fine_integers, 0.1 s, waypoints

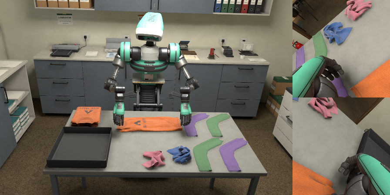R 569 -206 92, -17 0 -99, 99 0 -17, 51, tips 15 14 124, 21 80 125, 4 80 125, -13 81 122, -28 82 110. L 558 221 91, -17 -1 -99, -99 0 17, 52, tips 15 -13 125, 21 -80 125, 4 -81 126, -13 -81 122, -28 -83 109. Base. Camera 2074 -109 1012, -90 4 -44, 3 100 3
56936,-20638,9207,-21291,-21300,1809,5098,1458,1400,12418,2115,7993,12540,381,8003,12501,-1263,8057,12150,-2782,8225,10967,55805,22059,9078,21271,-21295,-1763,5214,1477,-1322,12459,2117,-8020,12521,369,-8053,12563,-1250,-8084,12191,-2763,-8260,10931,0,0,0

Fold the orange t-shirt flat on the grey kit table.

56567,-20500,9469,-21224,-21258,1894,5305,1458,1200,12418,2111,8014,12542,381,8103,12501,-1259,8132,12152,-2782,8425,10967,55590,21859,9338,21260,-21287,-1856,5356,1460,-1300,12457,2114,-8041,12522,373,-8066,12562,-1247,-8105,12193,-2751,-8183,10924,-26,-8,0
